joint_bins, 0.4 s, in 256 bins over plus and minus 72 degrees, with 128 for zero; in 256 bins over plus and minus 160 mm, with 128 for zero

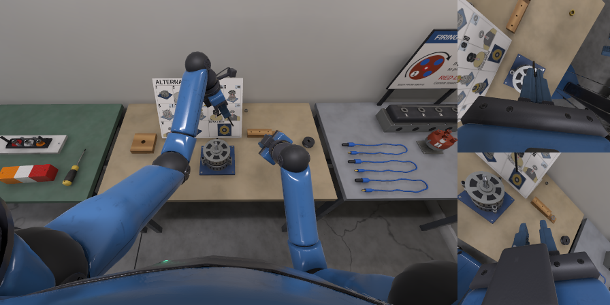R joints -14 -1 127 2 -78 -45, 540 -93 281, 71 21 -67, 65 -57 51, 24. L joints -8 42 76 22 -111 132, 650 58 298, 3 -36 -93, -91 -40 12, 4. Torso joints 826. Base. Camera 100 5 888, 53 4 -84, 8 -100 0

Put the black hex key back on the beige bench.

121 131 122 120 131 131 66 124 115 148 146 135 158 0 128 128 128 128
